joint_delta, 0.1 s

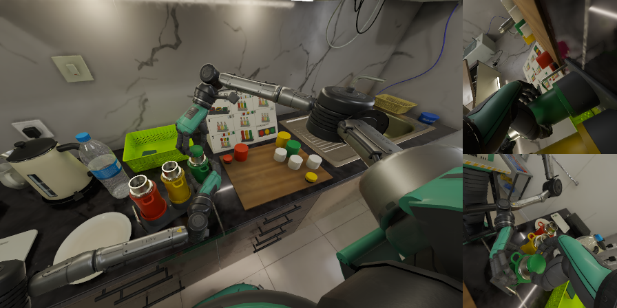R joints 89 32 -84 71 122 -84 -76, 499 -80 220, -1 0 -100, -41 91 0, 37, tips 15 22 124, 24 74 125, 6 74 125, -10 40 64, -21 39 58. L joints 55 20 -99 101 -41 -63 15, 490 -82 115, 97 21 -8, -21 98 0, 61, tips 15 -7 124, 21 -83 125, 4 -83 125, -13 -83 121, -27 -83 109. Torso joints 346. Base. Head -23 40. Camera 95 -32 550, 68 -30 -67, -39 -92 2

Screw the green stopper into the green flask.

R510599479659424682790485t502532489i498481495m499482495r500500497l501500498 L500501500501500500501485t502470496i500515498m500510498r501503500l500501500 B500500500
